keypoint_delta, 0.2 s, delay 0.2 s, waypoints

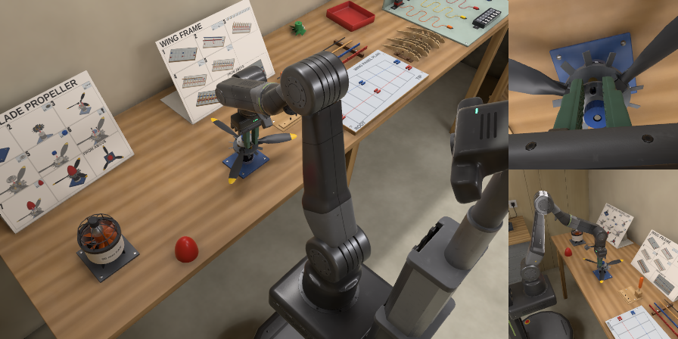R -9 961 973, 0 100 0, -80 0 -59, 18. Base. Camera 1068, 0 75 67, 100 0 0

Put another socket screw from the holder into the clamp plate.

R502481500498500501498500501 B500500500
